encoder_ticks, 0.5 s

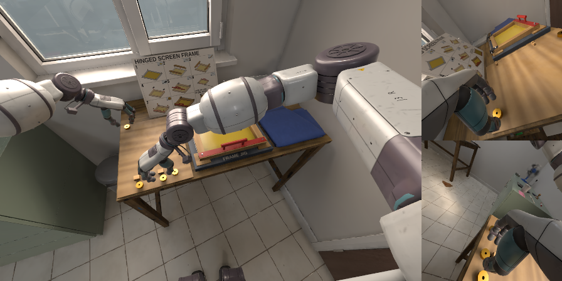R joints 105 25 -109 115 80 -36 -9, 472 152 63, 0 0 -100, -16 99 0, 43, tips 21 27 153, 34 90 154, 9 89 154. L joints 95 54 -89 74 119 -55 -66, 784 351 63, 0 0 -100, -33 94 0, 43, tips 21 -26 153, 34 -90 155, 9 -90 154. Torso joints 485. Base. Head -8 54. Camera 185 -10 640, 59 -8 -80, -13 -99 0
3246,2327,804,3351,2956,1639,1948,43,21,27,153,34,90,154,9,89,154,3134,2666,1034,2886,3399,1427,1296,43,21,-26,153,34,-90,155,9,-90,154,485,0,0,2048,1960,2658

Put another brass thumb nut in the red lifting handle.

3220,2320,789,3332,2933,1655,1943,42,21,27,153,34,90,154,9,89,154,3116,2650,1022,2860,3413,1446,1268,43,22,-26,153,34,-90,155,9,-90,154,486,0,0,2048,1961,2658
